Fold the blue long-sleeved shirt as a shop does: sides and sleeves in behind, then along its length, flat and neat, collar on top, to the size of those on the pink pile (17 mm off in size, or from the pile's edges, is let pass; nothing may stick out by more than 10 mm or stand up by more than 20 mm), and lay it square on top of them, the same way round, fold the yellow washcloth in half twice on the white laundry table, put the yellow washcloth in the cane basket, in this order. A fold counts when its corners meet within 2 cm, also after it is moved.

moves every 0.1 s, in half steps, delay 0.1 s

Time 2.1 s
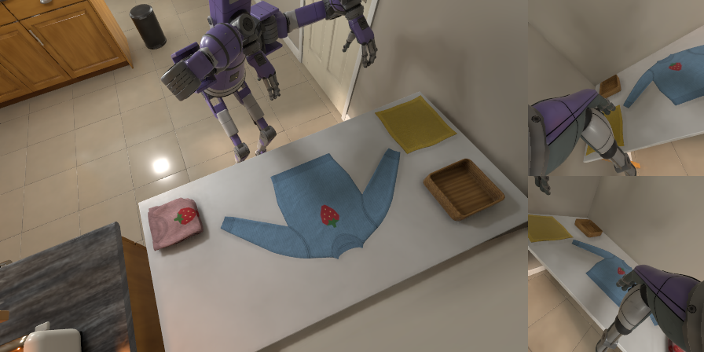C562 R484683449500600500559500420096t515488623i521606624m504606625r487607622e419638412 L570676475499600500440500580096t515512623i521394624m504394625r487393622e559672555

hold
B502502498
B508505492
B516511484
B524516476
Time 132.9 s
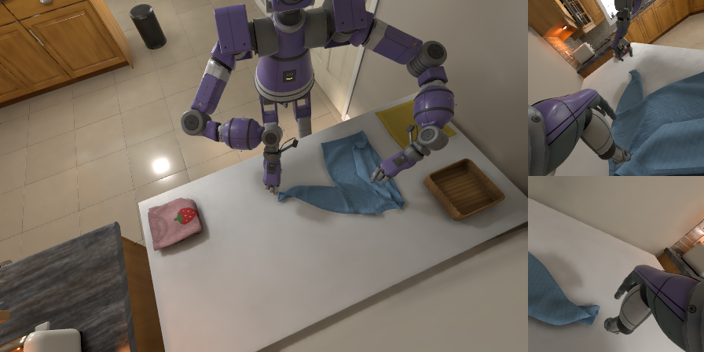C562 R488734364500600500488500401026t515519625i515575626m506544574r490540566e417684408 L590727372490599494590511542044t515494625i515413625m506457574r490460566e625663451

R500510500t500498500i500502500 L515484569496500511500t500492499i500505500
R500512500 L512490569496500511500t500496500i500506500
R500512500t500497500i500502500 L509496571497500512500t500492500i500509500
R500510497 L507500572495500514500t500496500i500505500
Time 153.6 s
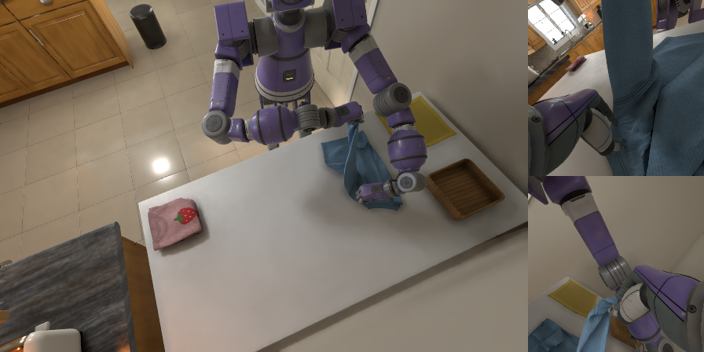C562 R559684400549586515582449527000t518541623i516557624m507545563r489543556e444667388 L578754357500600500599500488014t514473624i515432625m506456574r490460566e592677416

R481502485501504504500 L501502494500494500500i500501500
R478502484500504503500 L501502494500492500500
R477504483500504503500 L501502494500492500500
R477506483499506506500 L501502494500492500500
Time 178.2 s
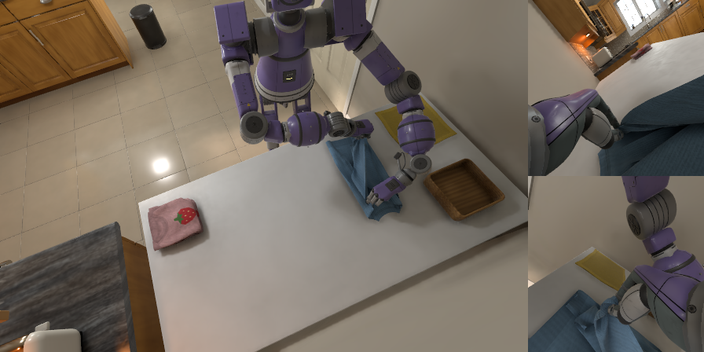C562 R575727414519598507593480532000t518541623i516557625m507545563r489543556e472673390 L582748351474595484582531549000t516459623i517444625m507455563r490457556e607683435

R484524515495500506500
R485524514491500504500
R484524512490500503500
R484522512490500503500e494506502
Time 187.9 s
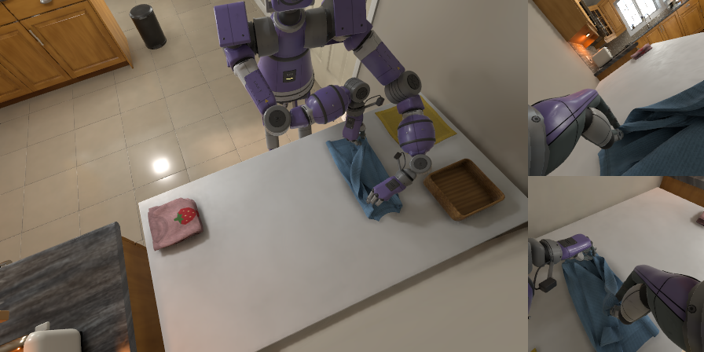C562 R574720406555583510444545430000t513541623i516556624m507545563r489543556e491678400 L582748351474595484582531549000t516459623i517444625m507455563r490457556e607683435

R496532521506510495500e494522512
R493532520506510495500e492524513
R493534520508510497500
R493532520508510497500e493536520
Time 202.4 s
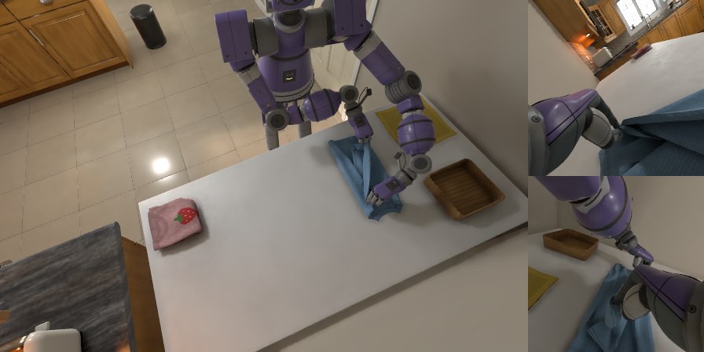C562 R584735415528596498522491403000t504555616i520536616m506546563r489543556e491705429 L582747351474595484582531549000t515460623i517445625m507455563r490457556e608683435

R493500500507512500500e504496495
R493500500507510500500
R496500498506506501500
hold
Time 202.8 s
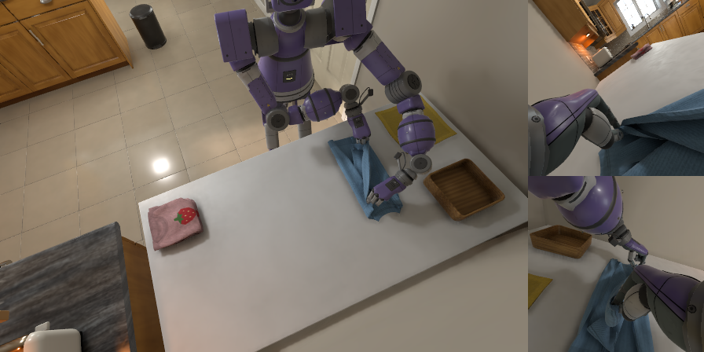C562 R582735415528596501514497401000t504555616i520536616m506546563r489543556e492704428 L582748351474595484582531549000t515460623i517445625m507455563r490457556e608683435

Re501496494
R500500500
hold
hold
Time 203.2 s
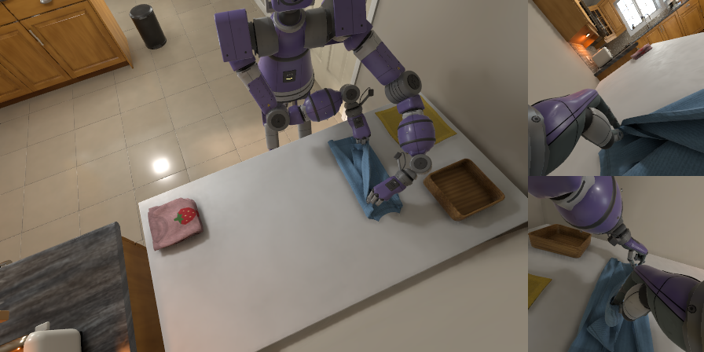C562 R582735415528596501514497401000t504555616i520536616m506546563r489543556e492704428 L582748351474595484582531549000t515460623i517445625m507455563r490457556e608683435

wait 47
R497504500502506499500
R496510501504512499500
R493512500506516498500e503502508
R493510500508516497500e502498499
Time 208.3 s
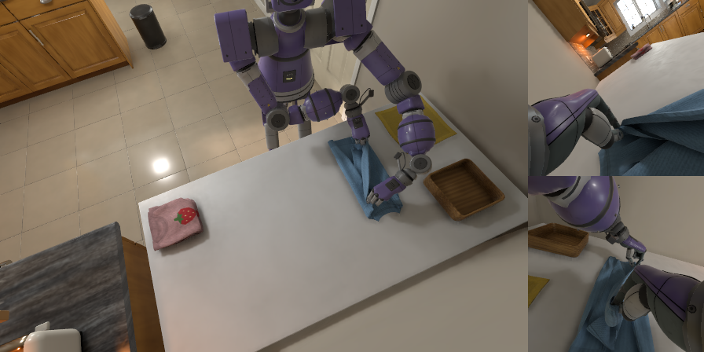C562 R582736415528596501509499400000t504555616i520536616m506546563r489543556e492704429 L582748351474595484582531549000t515460623i517445625m507455563r490457556e608683435

R492510499509516498500e502496493
R490512500509518498500e503498500
R490512500509518498500e500502507
R489510498509518498500e501500502
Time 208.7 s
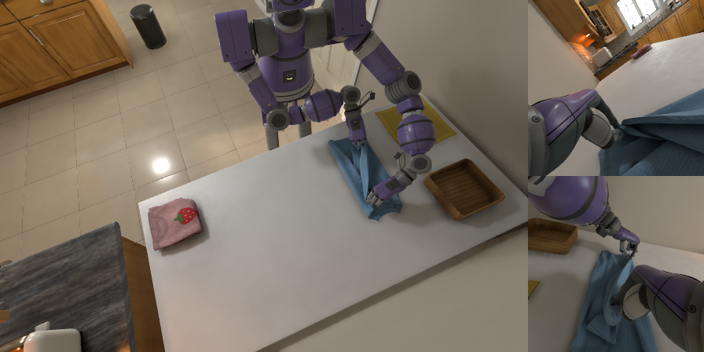C562 R580739415531595504494506400000t504555616i520535616m506546563r489543556e492704429 L582747351474595484582531549000t515460623i517445625m507455563r490457556e607682435

R486508498509520498500e500496493
R486508498510520497500e499498496
R486508498512520499500e499498496
R484506499510520500500e499496488
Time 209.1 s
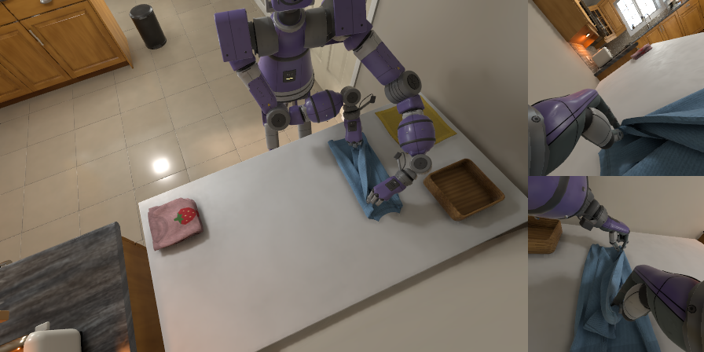C562 R577741415533594506481513403000t504555616i520535616m506546563r489543556e492704428 L582748351474595484582531549000t515460623i517445625m507455563r490457556e607683435

R483504498509520498500e498494484
R482504496509520498500e495494484
R480504497509522498500e495494484
R480504497509522498500e495492484
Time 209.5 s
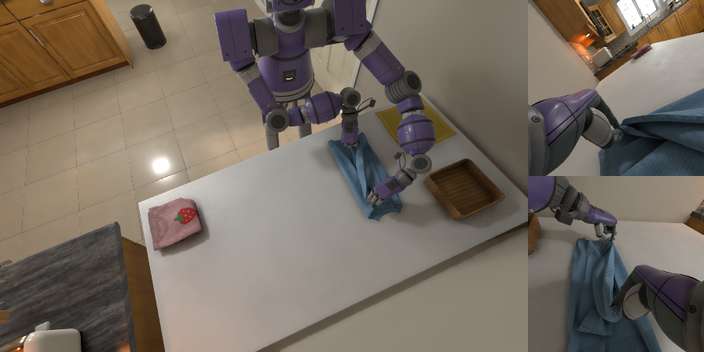C562 R573741414535593507466520408000t505556616i520535616m506546563r489543556e491703424 L582748351474595484582531549000t515460623i517445625m507455563r490457556e608683435

R479504496509520498500e492494483
R479502496510520497500e489494483
R478504494512520499500e489494483
R478502494510520500500e489494483
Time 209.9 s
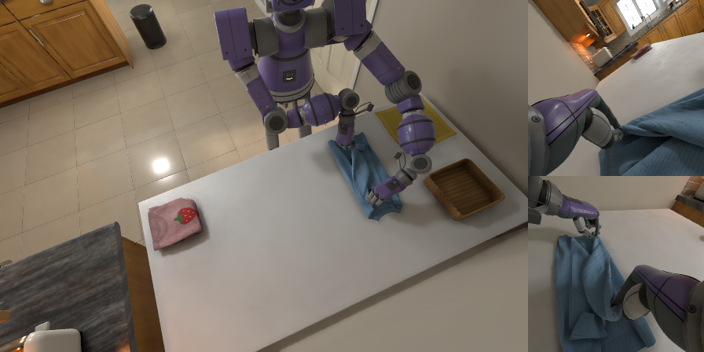C562 R569742414538592508452527416000t505556616i520535616m506546563r489543556e489701421 L582748351474595484582531549000t515460623i517445625m507455563r490457556e607683435

R478504494509520498500e487500490
R475504494508518497500e483500491
R475502494508518497500e482498486
R476502491508518497500e480502487
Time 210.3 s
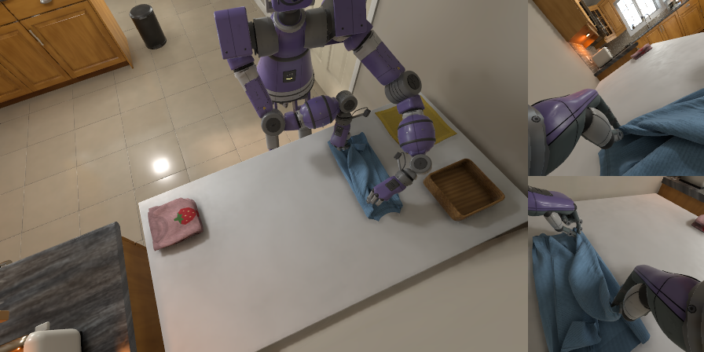C562 R563743412541591508440534427000t505556616i520535616m506546563r489543556e485701418 L582747351474595484582531549000t515460623i517445625m507455563r490457556e607682435

R477504493508516497500e481504492
R477502493506516498500e480502490
R477502493506516498500e480500490
R478502491506514498500e481500492
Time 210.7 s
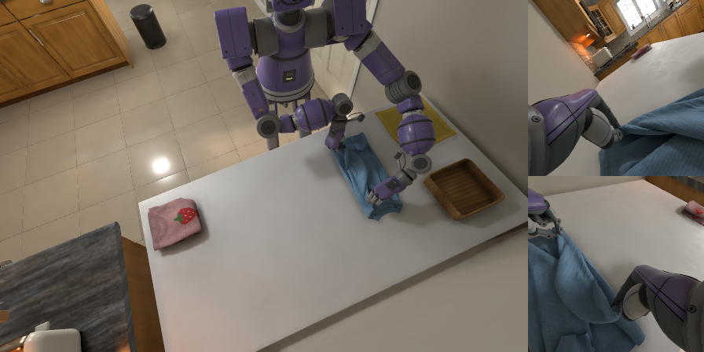C562 R559743411544589507433538436000t505555616i520535616m506546563r489543556e481702416 L582748351474595484582531549000t515460623i517445625m507455563r490457556e608683435

R488500494e488500494
Re496500498
R498502501
hold
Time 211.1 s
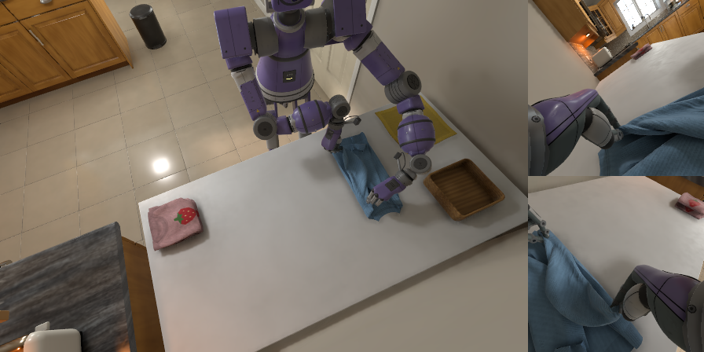C562 R556744410545589507431540440000t505556616i520535616m506546563r489543556e479701415 L582748351474595484582531549000t515460623i517445625m507455563r490457556e607683435

hold
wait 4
R504502502500502500500 L500502500
R508506507501504502500 L501504502
R507508510 L501504502
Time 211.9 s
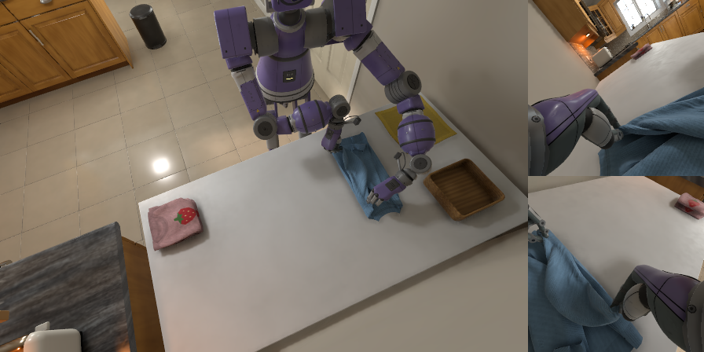C562 R557744410545589507430540441000t505556616i520535616m506546563r489543556e481702416 L582748351474595484582531549000t515460623i517445625m507455563r490457556e607683435

R508508511501504502500 L503506500
R508510511501504504500 L502506499
R508510511501504504500 L500506500
R508510511501504502500 L501504502
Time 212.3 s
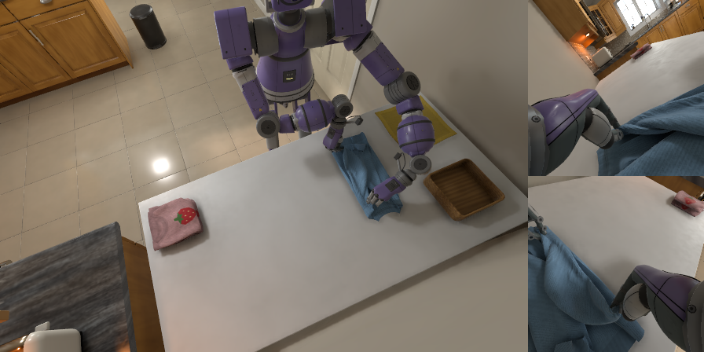C562 R559746413543590506427538443000t505556616i520535616m506546563r489543556e484702418 L582749352474595484582531549000t515460623i517445625m507455563r490457556e607683435

R507508510501504502500i502491494 L501504502
Rt511509497i500498499m500498502r500499502 L502502499
Rt510492504i498512506m500497507r500499505
Rt509481507i496523509m500496508r500497508
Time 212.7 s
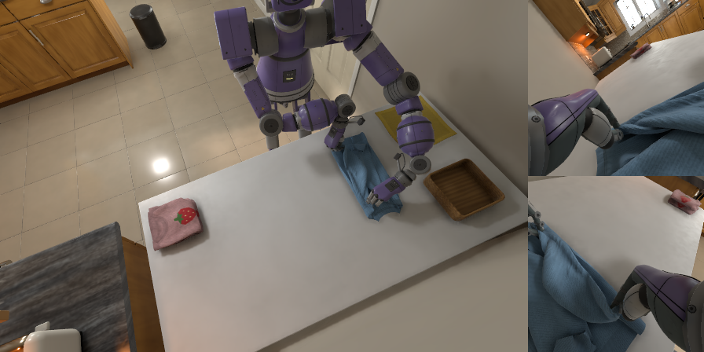C562 R560747414542591506426538445000t505555617i520535616m506546563r490543557e485702420 L582750352474595484582531549000t515460623i517445625m507455563r490457556e606683435

Rt508478508i495526510m500498509
Rt511478507i495527508r500499505
Rt516479506i495526506m500501504
Rt508488502i498513501
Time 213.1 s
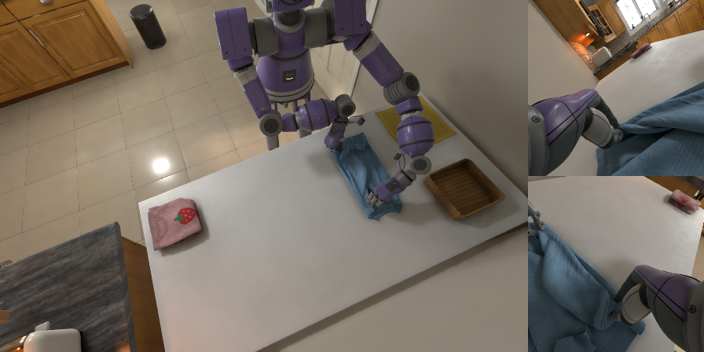C562 R560747414542591506426538445005t513533624i515562626m506543573r490540565e485702420 L582750352474595484582531549000t515460623i517445625m507455563r490457556e606683435

Rt501497500i500502500
Rt497502499i501496499
Rt497502499i501497499
Rt498497499i500503499
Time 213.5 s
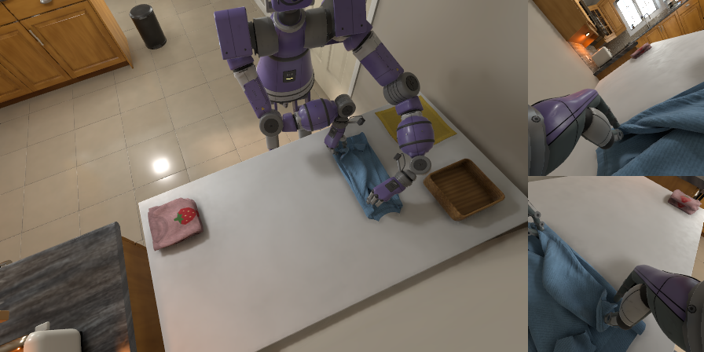C562 R560747414542591506426538445013t516527625i515566626m506544574r490541566e485702420 L582750352474595484582531549000t515460623i517445625m507455563r490457556e606683435

Ri500504500
hold
Rt500497500i500502500
R499498506t500495500i500504500
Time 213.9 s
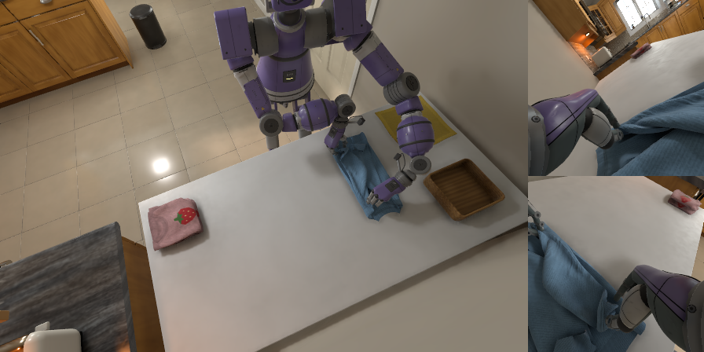C562 R559747414542591506426538445019t515523624i515570625m506544575r490541566e485702420 L582750352474595484582531549000t515460623i517445625m507455563r490457556e606683435

R500494513t500498500i499502500
R496486518t500495500i499505500
R493476520t500498500i500502500
R489464521t500496500i500504500e501482474
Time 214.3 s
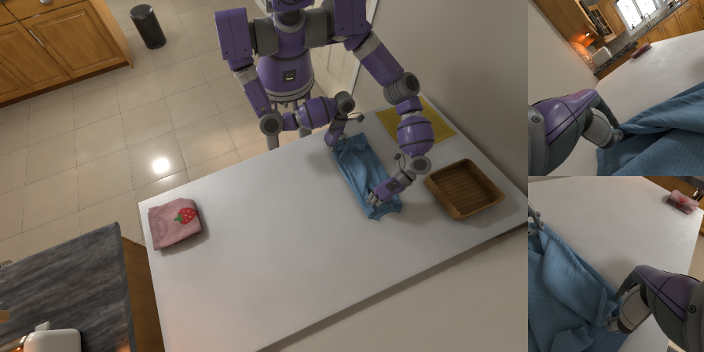C562 R559744417542590506426538445025t515519624i515574626m506544575r490541566e485703421 L582750352474595484582531549000t515460623i517445625m507455563r490457556e606683435

R485458519e502456443
R488472511e502462453
R495492504i500501500 L500502500
hold
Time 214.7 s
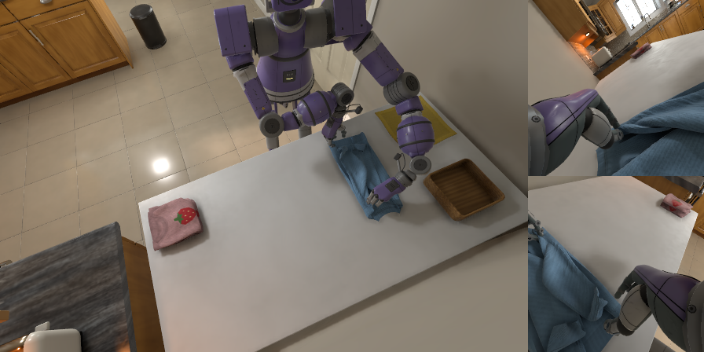C562 R556739420542590506426538445028t515517624i515577626m506544575r490541566e485697413 L582750352474595484582531549000t515460623i517445625m507455563r490457556e606684435

hold
R500496497497488502500t500499500i500501500
R501492494494478505500
R502490493492474506500
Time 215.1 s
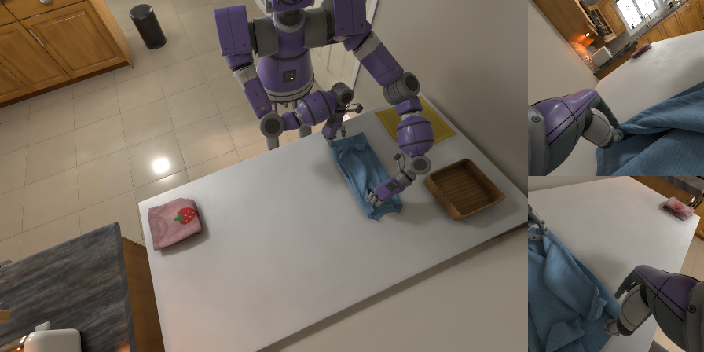C562 R556738420540591507430535438029t514516624i515577626m506544575r490541566e486695411 L582750352474595484582531549000t515460623i517445625m507455563r490457556e606684435

R502490493492474506500t500499500i500501500
R502490493492472506500e502490489
R501492494490472507500i500501500e501494494
R502492493490472507500e500492493
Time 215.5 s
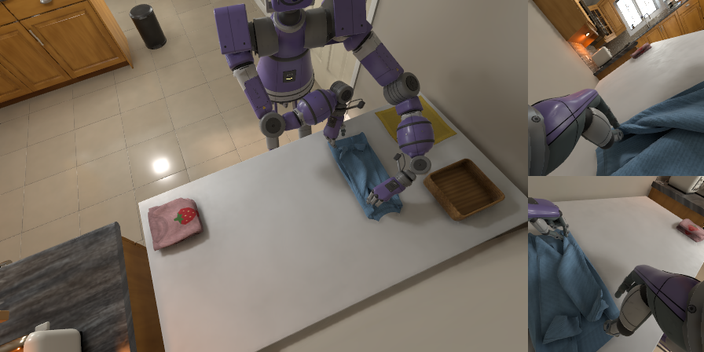C562 R557736418534594508443527422030t514516624i515578626m506544575r490541566e486693409 L582750352474595484582531549000t515460623i517445625m507455563r490457556e606684435

R502490493492470506500t500499500i500501500e500492493
R502492493490470507500e496498495
R504494492490470507500t500498500i500501500e496500498
R504494492490470507500t501499500e497494492
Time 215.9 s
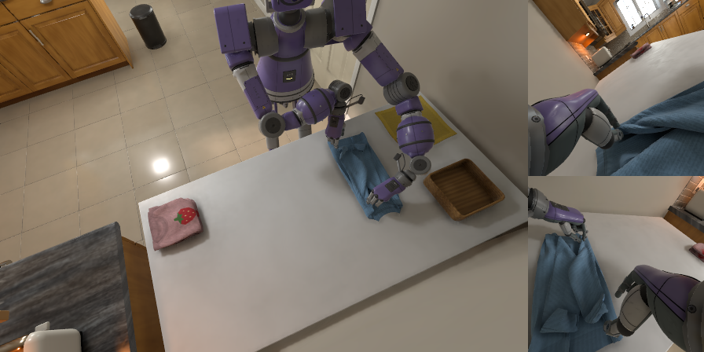C562 R557734417526596509462519410032t514515624i515579626m506544575r490541566e486692408 L582750352474595484582531549000t515460623i517445625m507455563r490457556e606684435

R504494492490470507500t501499500i500501500e494494492
R505496494490468507500e492500496
R505498494489468506500t500498500i500501500e490504497
R504500492491468504500i500501500e485506497
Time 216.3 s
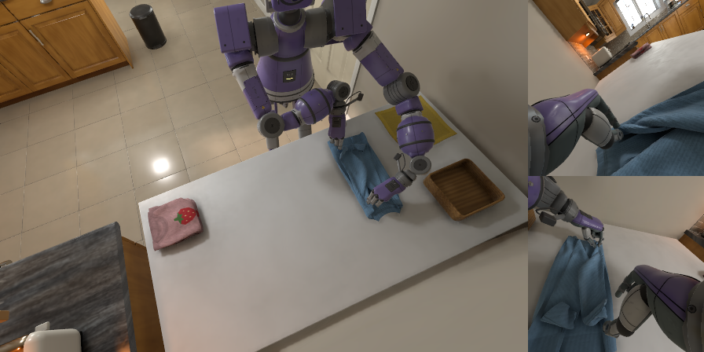C562 R558733415519598507484510402033t515514624i515580625m506544575r490541566e484691406 L582750352474595484582531549000t515460623i517445625m507455563r490457556e606684435

R504500492490468503500i500502500e482506496
R504500492488468501500e480506497
R504500492488468501500t500499500e478506497
R507500492488466501500e478506497
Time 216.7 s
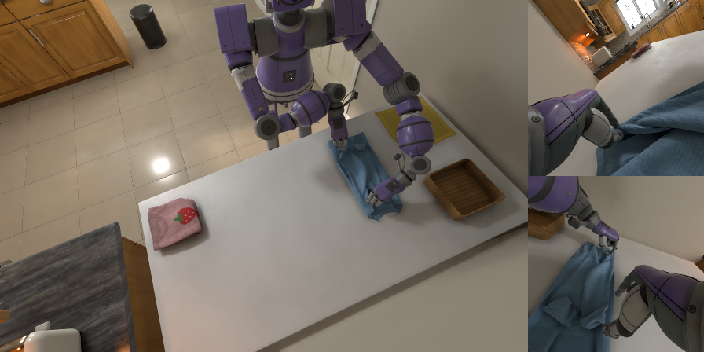C562 R559733413516599503509502400035t515512624i515582625m506544575r490541566e480693406 L582750352474595484582531549000t515460623i517445625m507455563r490457556e606683435

R506502491488466501500t500498500i500501500e475506497
R506502491488466501500e473508498
R506502491488466501500i500502500e472506496
R506502491488466501500t500499500
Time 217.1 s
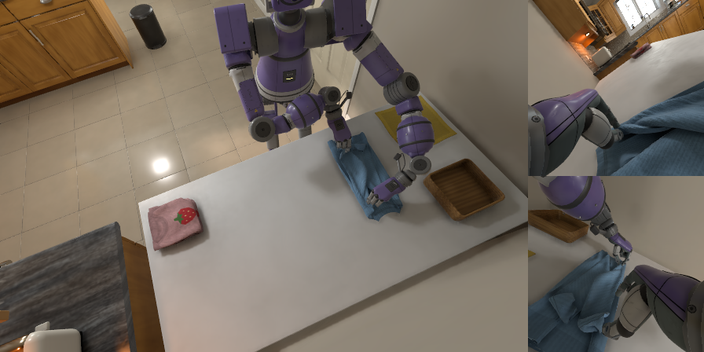C562 R560733411514599498534493406037t515511624i515583625m506544575r490541566e475694405 L582750352474595484582531549000t515460623i517445625m507455563r490457556e606684435

R506502491487466500500t500499500
R507500490487466500500t500499500
R507502490488466501500t500498500i500501500
R506502491490466503500
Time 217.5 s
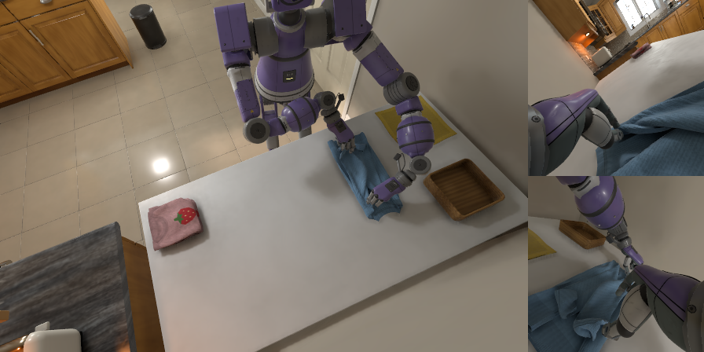C562 R561734409515599492558485420039t515510624i515584625m506544575r490541566e471690401 L582750352474595484582531549000t515460623i517445625m507455563r490457556e606684435

R506502491488466501500i500502500e483474475
R506502491490466500500e483472475
R507502490490466500500t500499500i500502500e481472479
R506502491493466498500e477476483
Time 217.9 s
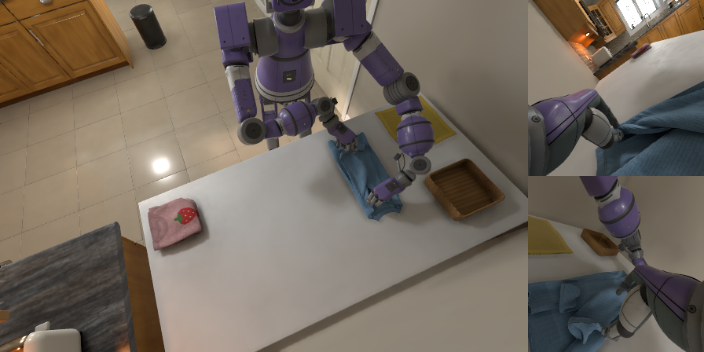C562 R563734406516598488577480439041t515508624i515586625m506544575r490541566e467684396 L582750352474595484582531549000t515460623i517445625m507455563r490457556e606684435

R504504489497466492500t500498500e469478483
R504506489498468491500e471480485
R506504488498468491500t500498500i500501500e476478485
R507506490500466490500e479476486
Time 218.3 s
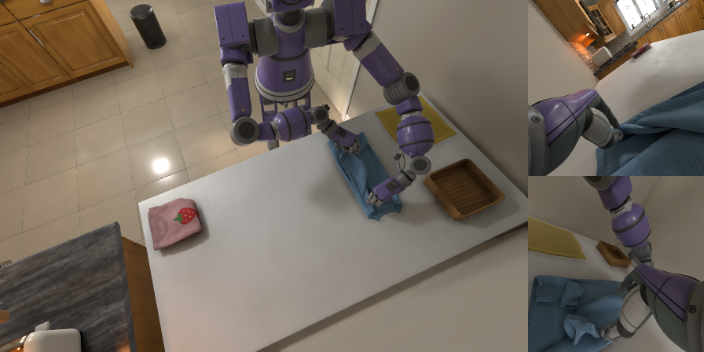C562 R565735404526596491589473464044t515506624i515587626m506544575r490541566e461679392 L582750352474595484582531549000t515460623i517445625m507455563r490457556e606684435

R506506491500466490500i500502500
R507506490498468491500t500499500
R507506490498470491500t500499500i500502500
R508506491500468490500t500499500
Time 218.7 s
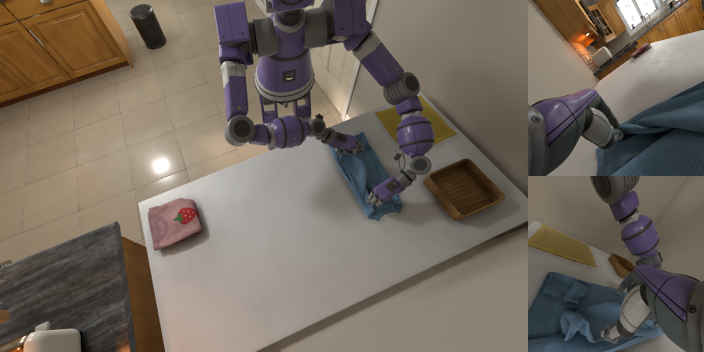C562 R566737402533594496593467484045t515506624i515588626m506544575r490541566e459675390 L582750352474595484582531549000t515460623i517445625m507455563r490457556e606684435

R507508492501468492500t500498500
R508508491500470493500
R508506491500472493500i501501500
R508508491498472491500i500501500
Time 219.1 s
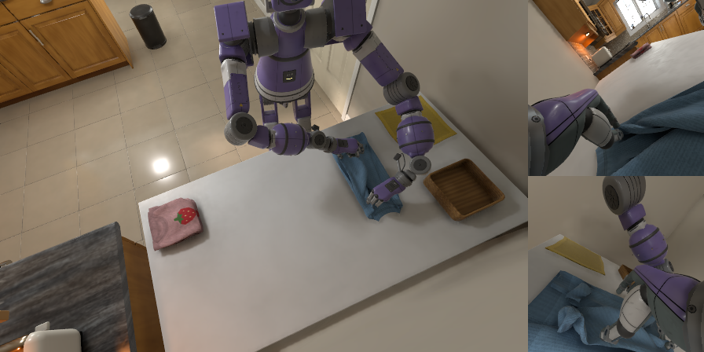C562 R568738400538592504592462505047t515504624i515589626m506544575r490541566e462669387 L582750352474595484582531549000t515460623i517445625m507455563r490457556e606684435

R507508492500472493500t500499500i500502500
R507508490500472493500i500501500
R507506492500476493500
R505504496499484496500
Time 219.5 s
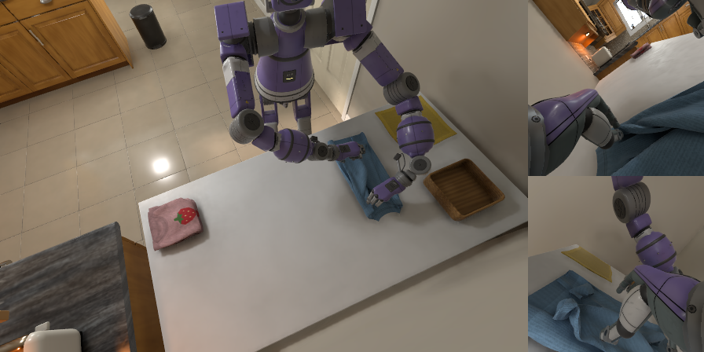C562 R570740399542590512587456524049t515503624i515591626m506544575r490541566e468666387 L582750352474595484582531549000t515460623i517445625m507455563r490457556e606684435

hold
hold
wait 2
Rt505502501i500503499m500500501
Rt531519500i502518496m499499515r500499507
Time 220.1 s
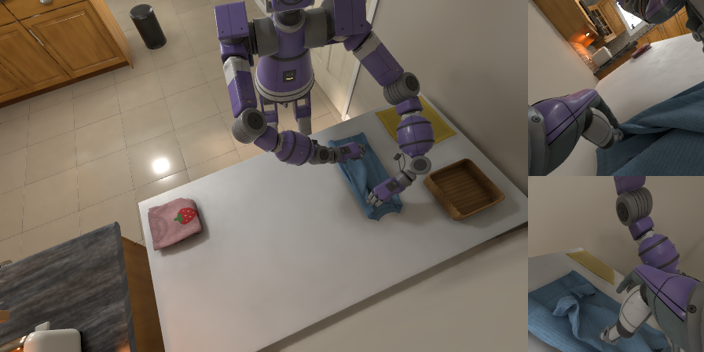C562 R570740399542590513586456526049t516504625i515591625m506544575r490541566e469666387 L582750352474595484582531549000t515460623i517445625m507455563r490457556e606684435

Rt553545487i506533488m497529545r499506531
Rt551568468i508543477m497582544r496546553
Rt519577454i509530481m499602514r492598529
Rt489561460i506516488m501578486r493594503
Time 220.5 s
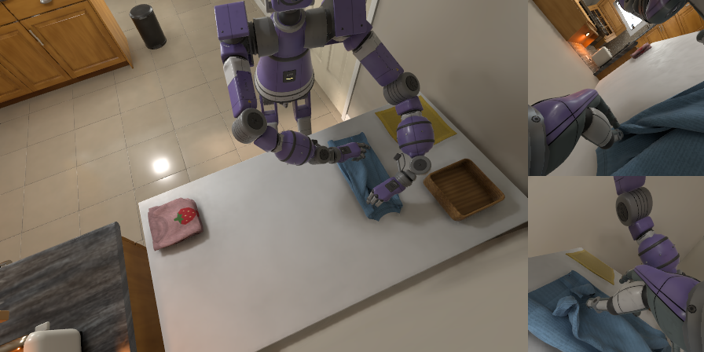C562 R570740399542590513586456526041t574555606i522630610m503594627r486561613e469666387 L582750352474595484582531549000t515460623i517445625m507455563r490457556e606684435

Rt481535476i504509491r499556482
Rt488513492m500511491r501514489
Rt494505498m500506494r501505494
R498504494t497501500m500505495r500506494
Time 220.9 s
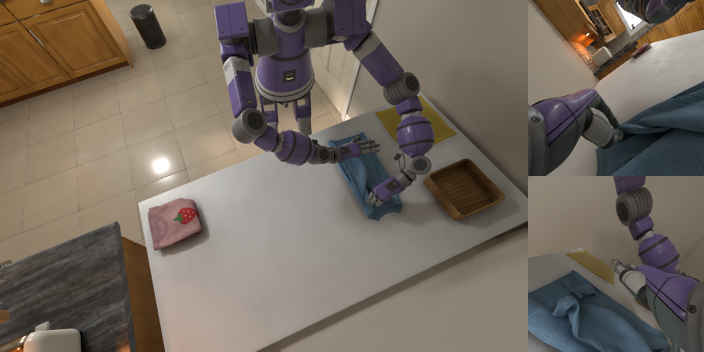C562 R570740399542590513586456526028t559603574i527642598m504650606r483639603e469666387 L582750352474595484582531549000t515460623i517445625m507455563r490457556e606684435

R495510486t497501500
R493516478500498497500t499500500
R493522470502498496500t499501500
R491526469502498496500
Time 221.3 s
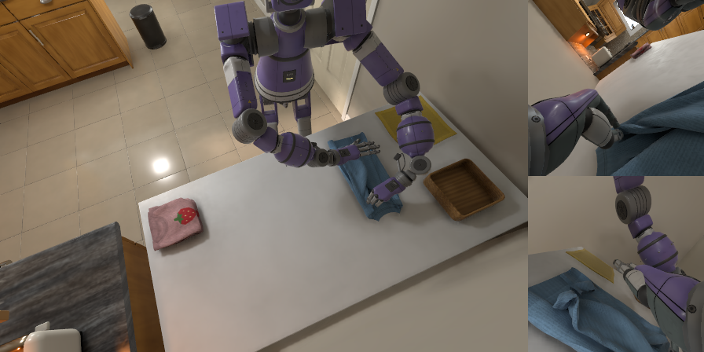C562 R569743394543589514585454527030t557603574i527643597m504654602r483645598e469669388 L582750352474595484582531549000t515460623i517445625m507455563r490457556e606684435

R493532470502498496500t499501500
R493536470501498494500t501500500
R492538473501498494500
R495540476502498496500
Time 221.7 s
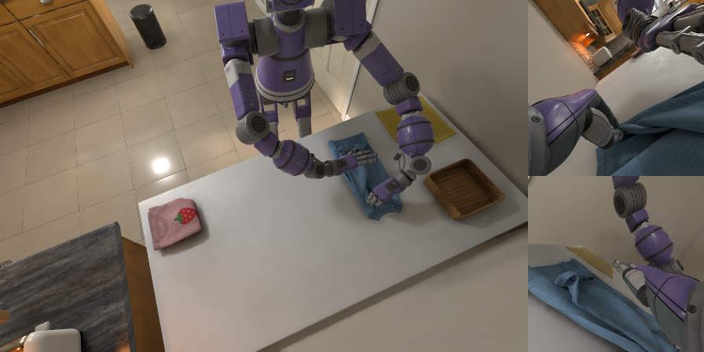C562 R567751388547587516582451528030t557604574i527643597m504654602r483645598e472676392 L582750352474595484582531549000t515460623i517445625m507455563r490457556e606684435

R497540482t499500500
R499540488
R500540490e523540533
R500536493e525540536
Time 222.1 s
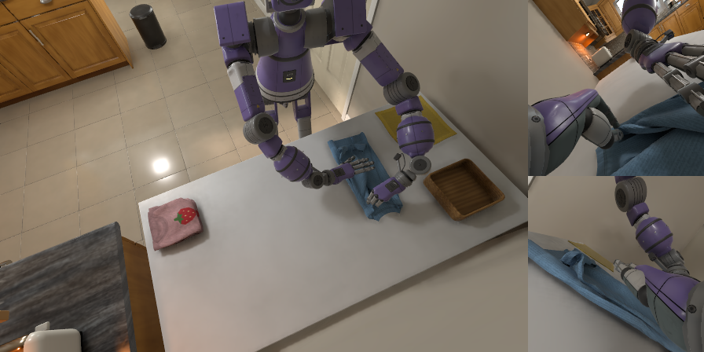C562 R567758385547587517582450528030t556604574i527643597m504654602r483645598e478684398 L582750352474595484582531549000t515460623i517445625m507455563r490457556e606684435

R499530496e527530532
R500520497
hold
hold
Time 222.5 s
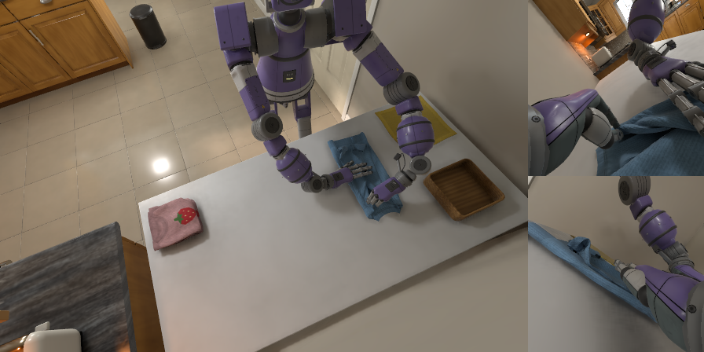C562 R567764384547587517582450528030t555604574i527643597m504654602r483645598e483689403 L582750352474595484582531549000t515460623i517445625m507455563r490457556e606684435

hold
hold
R500504500
R500510500
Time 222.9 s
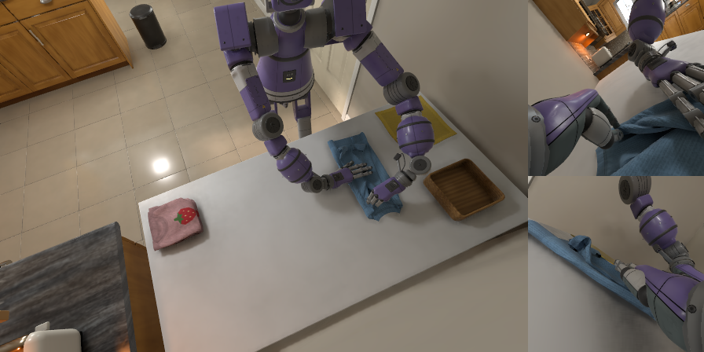C562 R567765384547587516582450528030t555604574i527643597m504654602r483645598e483689403 L582750352474595484582531549000t515460623i517445625m507455563r490457556e606684435

R500512500
R500512500
R501514502
R501510502
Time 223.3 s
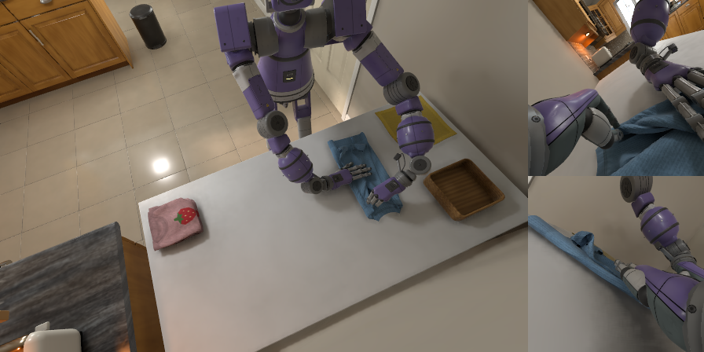C562 R567767384547587516582450528030t556604574i527643597m504654602r483645598e489691409 L582750352474595484582531549000t515460623i517445625m507455563r490457556e606684435

hold
hold
hold
R500500500
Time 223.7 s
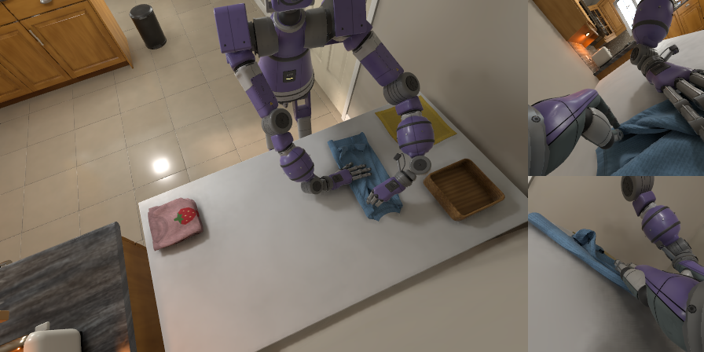C562 R567768384547587516582450528030t556604574i527643597m504654602r483645598e491692411 L582750352474595484582531549000t515460623i517445625m507455563r490457556e606684435

L500498500
R502500499e490500490
Re471498472
Re461498462
Re461498462
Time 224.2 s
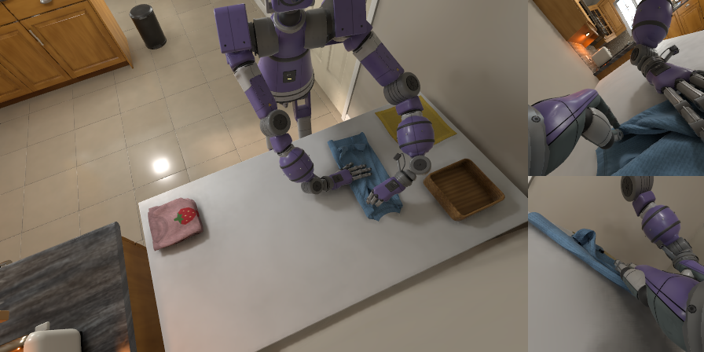C562 R567768384547587516582450528030t556604574i527643597m504654602r483645598e486692406 L582750352474595484582531549000t515460623i517445625m507455563r490457556e608684435

Re465500464 L500498500e512508503
Re467502467 Le514510505
Re469504469 Le516510505
Re471504469 Le516510505
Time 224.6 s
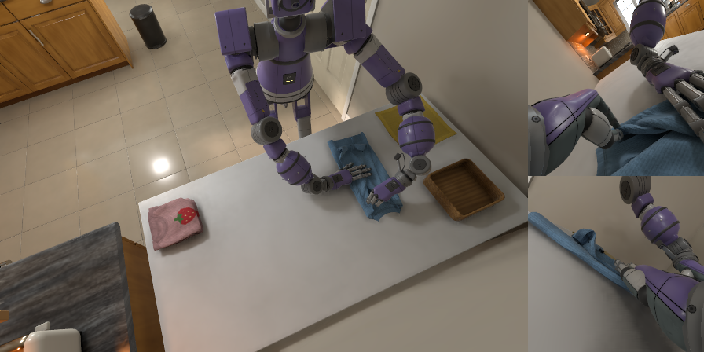C562 R567768384547587516582450528030t556604574i527643597m504654602r483645598e479692399 L582750352474595484582531549000t515460623i517445625m507455563r490457556e611686436

Re474506469 Le516512505
Re477506473 Le515514503
Re478508474 Le515512503
Re479508476 Le514512505
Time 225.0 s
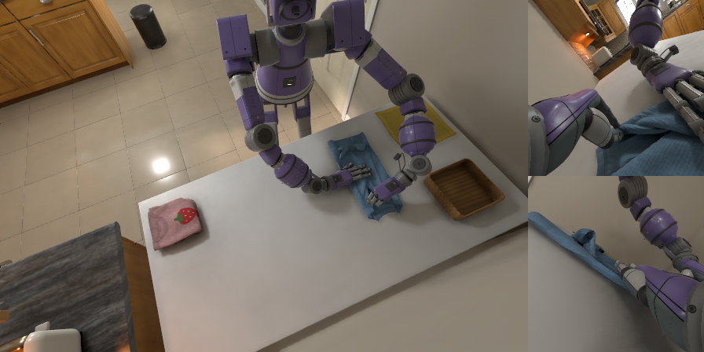C562 R567768384547587516582450528030t556604574i527643597m504654602r483645598e473694392 L582750352474595484582531549000t515460623i517445625m507455563r490457556e614689438

Re483508478 Le514514505
Re484508479 Le512514503
Re485508481 Le511512502
Re487508482 L500500500e510512503
